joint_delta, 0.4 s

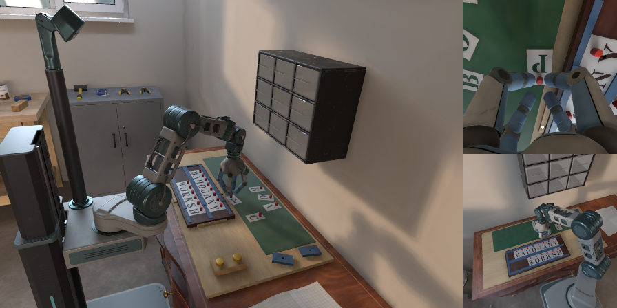R joints 45 -70 25 95 0 60 -120, 548 56 61, 0 0 -100, -82 57 0, 26, tips 0 -23 157, 23 0 158, 0 22 157, -23 0 158. Torso joints 511. Base. Camera 91 -989 775, 36 83 -43, 93 -37 4

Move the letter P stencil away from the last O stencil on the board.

R502497507507502482499501t500500500i500500500m500500501r499500500
